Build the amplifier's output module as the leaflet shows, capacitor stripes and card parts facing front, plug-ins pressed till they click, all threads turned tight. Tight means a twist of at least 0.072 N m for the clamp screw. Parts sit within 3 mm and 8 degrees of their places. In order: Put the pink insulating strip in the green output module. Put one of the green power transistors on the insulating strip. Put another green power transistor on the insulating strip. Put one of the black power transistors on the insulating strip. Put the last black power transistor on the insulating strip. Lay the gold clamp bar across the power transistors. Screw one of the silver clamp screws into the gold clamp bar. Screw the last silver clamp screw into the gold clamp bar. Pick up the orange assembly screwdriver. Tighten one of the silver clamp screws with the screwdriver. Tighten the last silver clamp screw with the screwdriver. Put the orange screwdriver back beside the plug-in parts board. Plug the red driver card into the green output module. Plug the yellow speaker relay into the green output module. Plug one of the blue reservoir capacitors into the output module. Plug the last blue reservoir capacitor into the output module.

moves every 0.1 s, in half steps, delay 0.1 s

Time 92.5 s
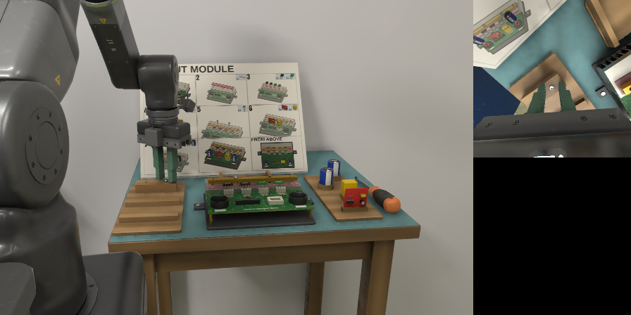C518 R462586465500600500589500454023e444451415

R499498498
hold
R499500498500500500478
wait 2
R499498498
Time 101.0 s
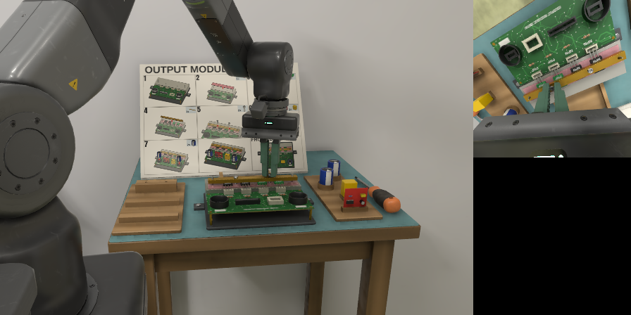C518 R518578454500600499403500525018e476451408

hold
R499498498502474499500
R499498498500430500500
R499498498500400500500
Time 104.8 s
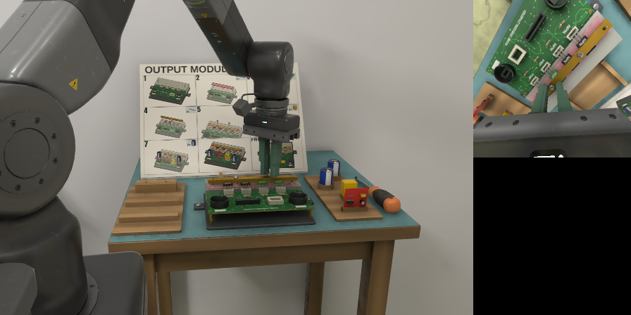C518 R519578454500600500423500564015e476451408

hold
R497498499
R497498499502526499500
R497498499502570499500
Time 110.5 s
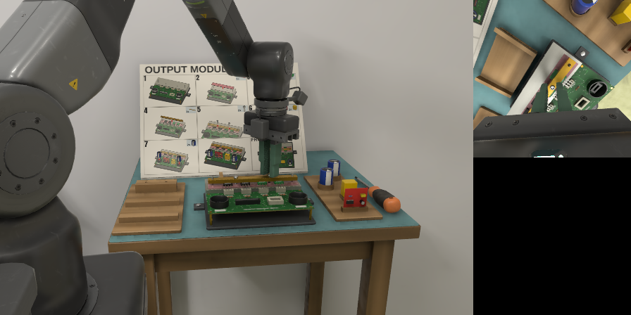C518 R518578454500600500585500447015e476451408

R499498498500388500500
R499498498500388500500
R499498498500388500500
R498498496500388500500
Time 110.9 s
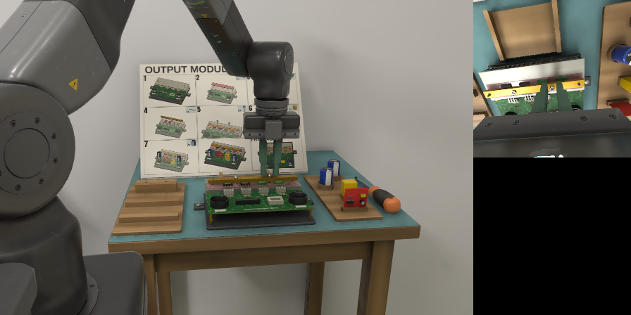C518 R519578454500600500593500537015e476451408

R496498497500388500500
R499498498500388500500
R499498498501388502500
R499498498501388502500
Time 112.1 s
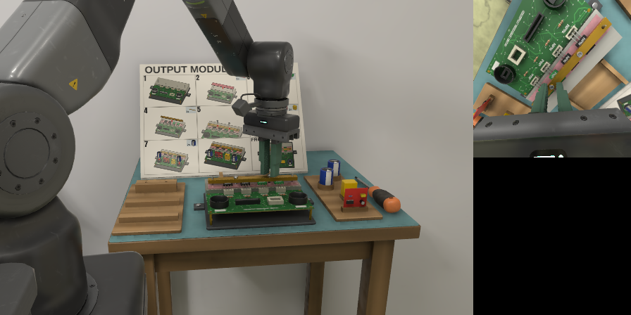C518 R519578454500600500423500564015e476451408

hold
R498498496500500500485
hold
hold
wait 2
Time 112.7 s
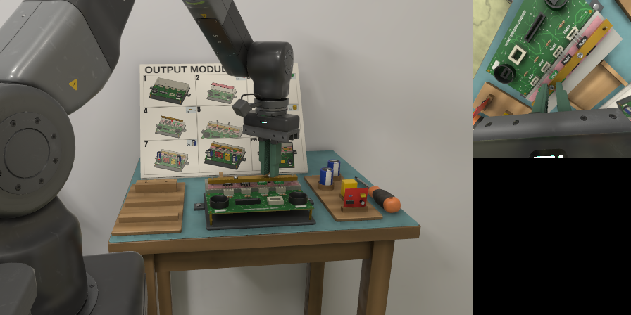C518 R519578454500600500423500564008e476451408

hold
R497498499502524499500
R497498499502568499500
R497498499500600500500
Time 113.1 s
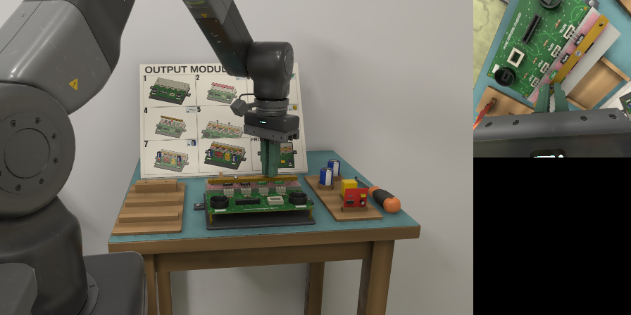C518 R519578454500600500439500580008e476451408

R497498499500612500500
R497498499500614500500
R497498499500614500500
R497498499500612500500
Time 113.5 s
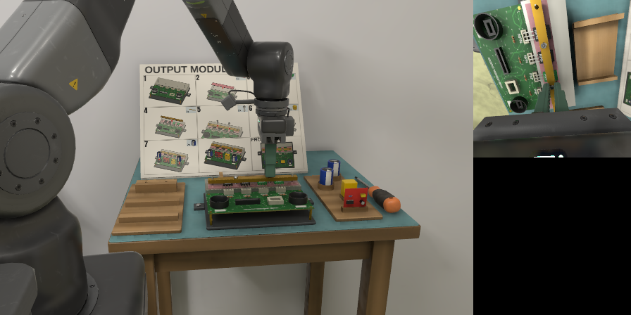C518 R519578454500600500518500598008e476451408

R498498501500612500500
R498498501500614500500
R498498501502614499500
R498498501502612499500
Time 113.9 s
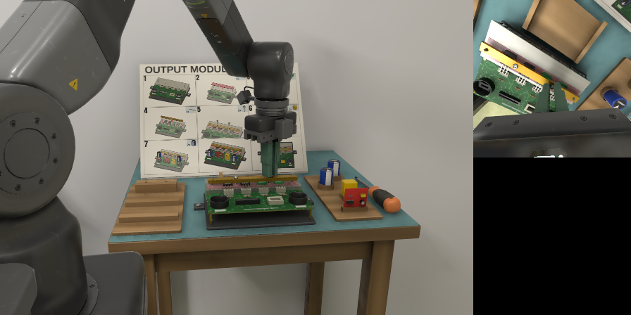C518 R519578454500600500590500544008e476451408

R498498501500612500500
R498498501500614500500
R498498501502614499500
R498498501502612499500
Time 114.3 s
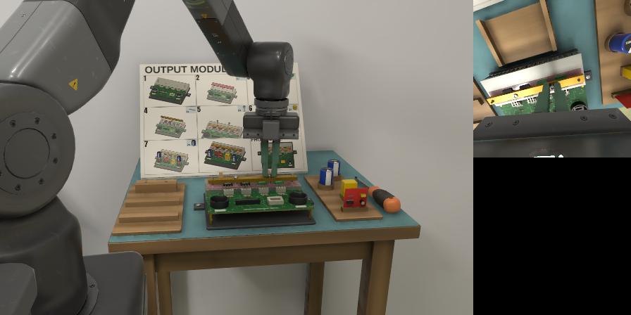C518 R519578454500600499596500473008e476451408

R498498501502612499500
R498498501502614499500
R498498501502614499500
R498498501500612500500
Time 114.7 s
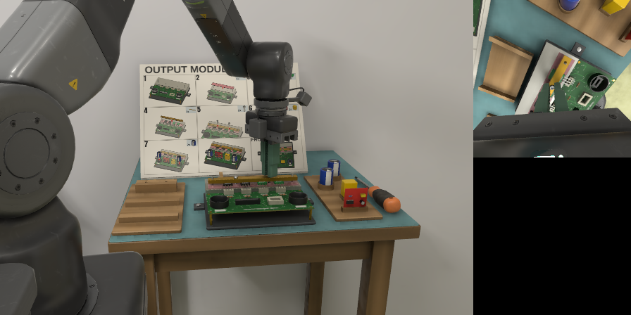C518 R518578454500600500544500410008e476451408

R498498501500612500500
R498498501502614499500
R498498501502614499500
R498498501502612499500
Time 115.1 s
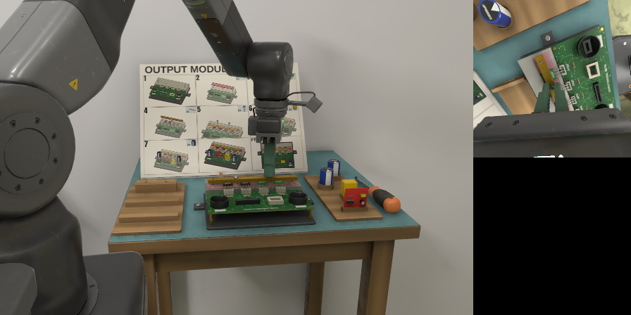C518 R518579454500600499464499407008e476451408

R500498500502612499500
R500498500502612499500
R498498501502614499500
R497498499502612499500
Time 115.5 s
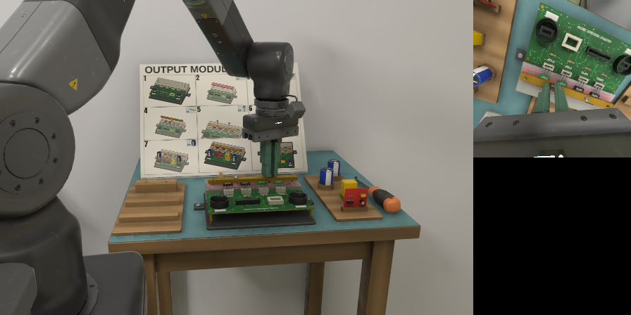C518 R519579454500600500407500465008e476452408

R497498499502612499500
R497498499500588500500
R497498499500542500500
R497498499500510500500
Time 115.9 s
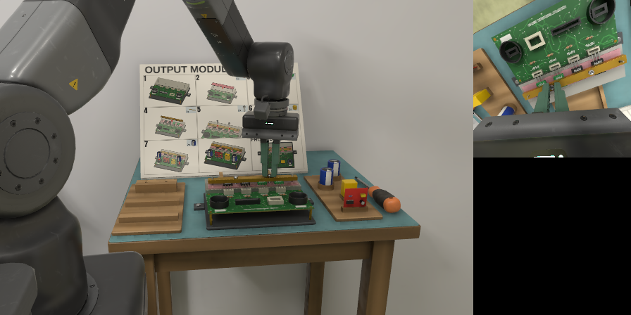C518 R519579454500600500403500524008e476451408

hold
hold
R497498499500500500510
R497498499500500500507
hold
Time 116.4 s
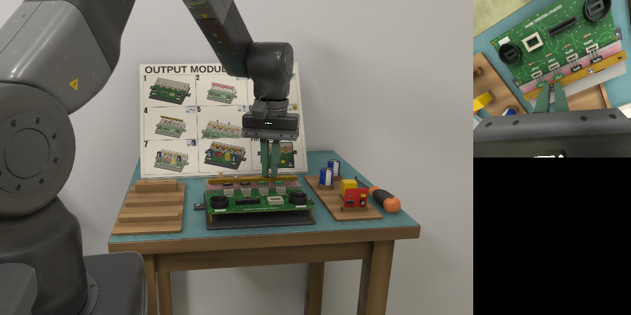C518 R519579454500600500403500525008e476451408

hold
hold
R499498498
R499498498502474499500
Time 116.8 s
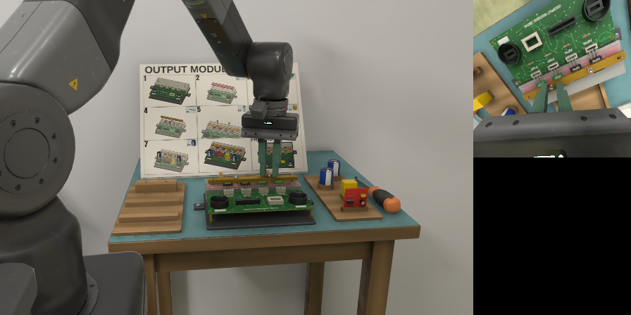C518 R518579454500600500403500524015e476451408

R499498498500430500500
R499498498500398500500
R499500498500390500500
R498498496500388500500
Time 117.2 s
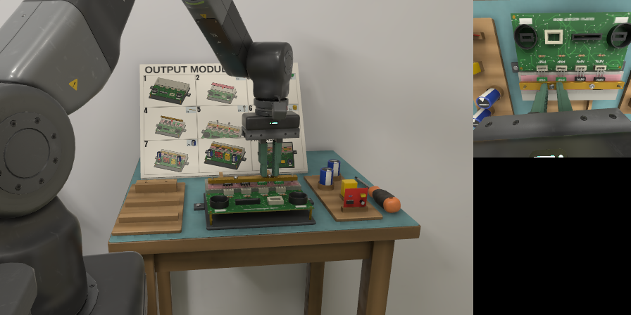C518 R518579454500600500412500452015e476451408

R499498498500388500500
R499498498501388502500
R499498498501388502500
R499498498500388500500
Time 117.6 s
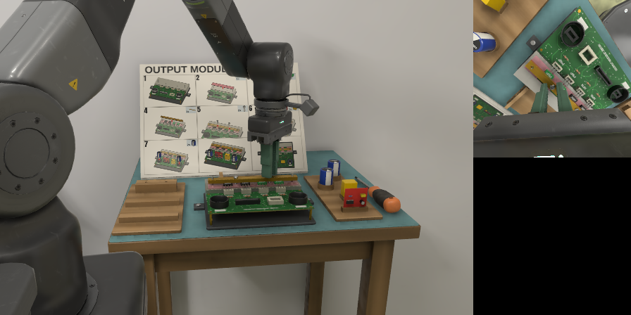C518 R519579454500600500477500403015e477451408

R499498498500388500500
R497498499500388500500
R499498498500388500500
R498498496500388500500
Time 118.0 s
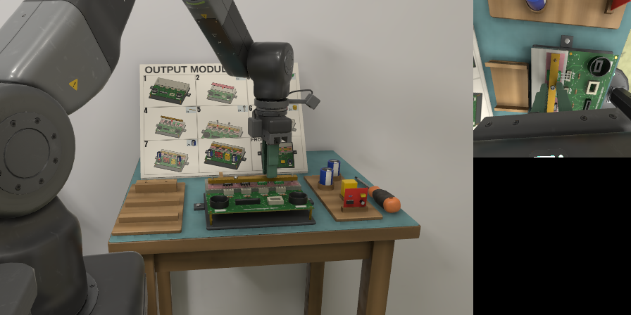C518 R518579454500600500548500412015e476451408

R499498498500388500500
R499498498500388500500
R499498498500388500500
R499498498500390500500
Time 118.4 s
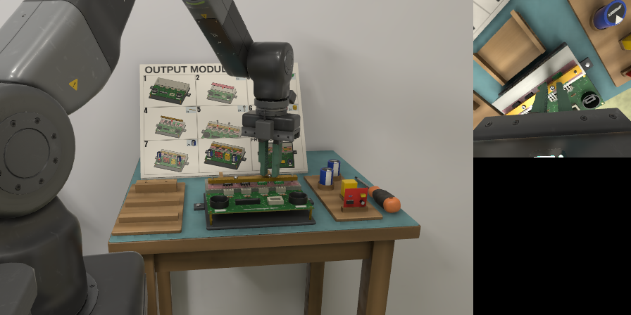C518 R519579454500600500597500476015e476451408

R497498499500390500500
R497498499500388500500
R498498496500388500500
R498498496500388500500
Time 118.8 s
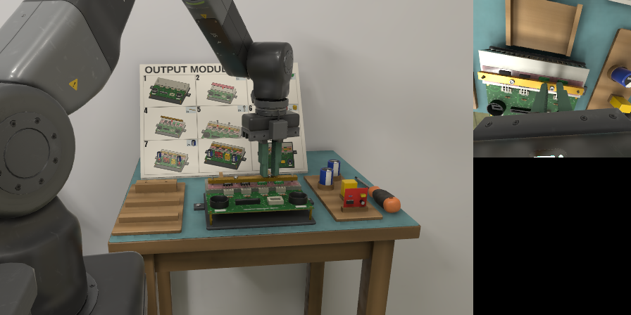C518 R518579454500600500583500556015e476451408

R499498498500388500500
R499498498500388500500
R499498498500388500500
R499498498501388502500
